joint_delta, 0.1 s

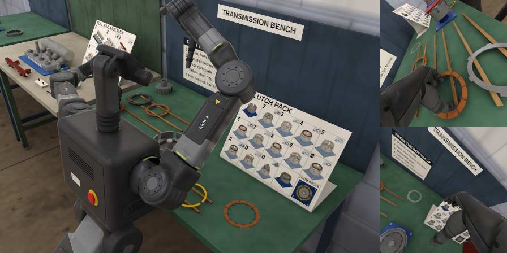R joints 138 6 -78 75 -88 104 -110, 434 49 1272, 0 0 -100, 100 0 0, 96, tips 15 -12 123, 21 106 124, 4 106 125, -13 107 122, -28 104 102. L joints 83 76 -84 45 127 -95 -108, 389 609 865, 0 0 -100, -25 97 0, 41, tips 14 -8 125, 14 -85 126, 6 -42 70, -10 -39 63, -21 -38 57. Torso joints 237. Base. Camera -355 -711 1713, 59 60 -55, 72 -69 2

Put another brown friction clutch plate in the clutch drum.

L500500500501500501500522t497516499i497480496m499502494r500501496l500500498 B500500500
